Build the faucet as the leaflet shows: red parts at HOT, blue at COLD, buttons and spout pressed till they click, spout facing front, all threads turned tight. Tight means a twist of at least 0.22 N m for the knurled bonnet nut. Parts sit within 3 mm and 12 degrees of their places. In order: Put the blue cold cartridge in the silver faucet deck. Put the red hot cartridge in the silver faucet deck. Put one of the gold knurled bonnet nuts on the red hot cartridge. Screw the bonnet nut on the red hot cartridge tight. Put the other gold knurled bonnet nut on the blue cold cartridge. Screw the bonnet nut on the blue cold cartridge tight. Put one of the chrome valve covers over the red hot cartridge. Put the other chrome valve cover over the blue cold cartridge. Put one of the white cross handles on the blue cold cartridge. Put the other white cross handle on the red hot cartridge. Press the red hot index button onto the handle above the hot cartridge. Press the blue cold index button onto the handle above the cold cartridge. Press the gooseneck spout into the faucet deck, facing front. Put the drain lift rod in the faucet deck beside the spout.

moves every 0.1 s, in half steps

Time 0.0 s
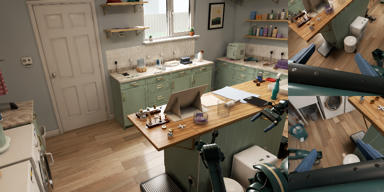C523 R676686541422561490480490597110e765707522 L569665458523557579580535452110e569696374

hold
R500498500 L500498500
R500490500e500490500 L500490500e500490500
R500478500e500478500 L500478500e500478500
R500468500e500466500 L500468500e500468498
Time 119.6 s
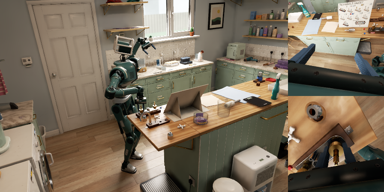C523 R480720688500600500400500504036e419653645 L517611865558557442419535454110e443643906

hold
hold
R500500500500518502500
R500500500500530502500
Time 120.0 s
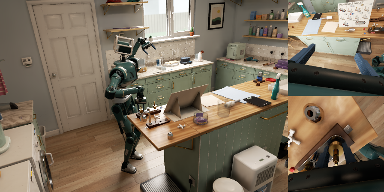C523 R480720689500600500401500511036e419653645 L517611865558557442419535454110e443643906

R500500498500526500500
hold
hold
R500500500500504502516
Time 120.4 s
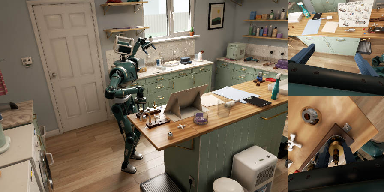C523 R480720689500600500402500517036e419653645 L517611865558557442419535454110e443643906

hold
hold
hold
hold
hold
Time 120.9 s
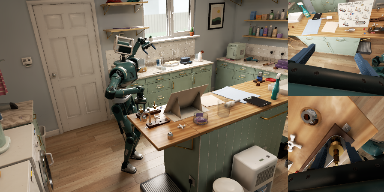C523 R480720688500600500402500519052e419654645 L517611865558557442419535454110e443643906

hold
R500478500500492500500
R500454500500484500500
R500434498498478498500
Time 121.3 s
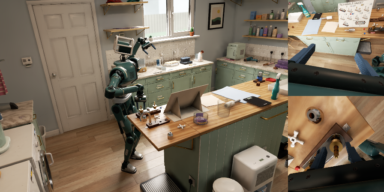C523 R480713688500600500401500511052e419652645 L517611865558557442419535454110e443643906

R497426490498474500510
R482446456496480502500
R467474423492488501500
R459492402488494499500
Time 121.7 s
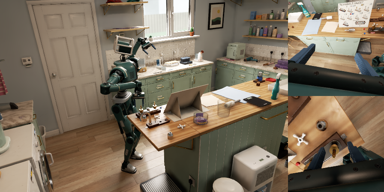C523 R476704680500600496400500499062e410643646 L517611865558557442419535454110e443643906

R457498398488498499500
R460500402488498499500e431444528
R466500413490498499500e446462525
R474500433492498499500e466472519
